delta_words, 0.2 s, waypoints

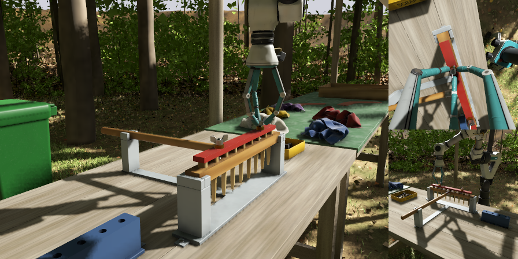R 180 179 930, 0 100 0, 14 0 -99, 22, tips 0 -17 199, 14 9 199, -15 12 199. Base. Camera 369, 0 21 98, 100 1 0

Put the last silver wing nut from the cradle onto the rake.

R away 1 cw 40 open 1i499500500m496497500 B500500500
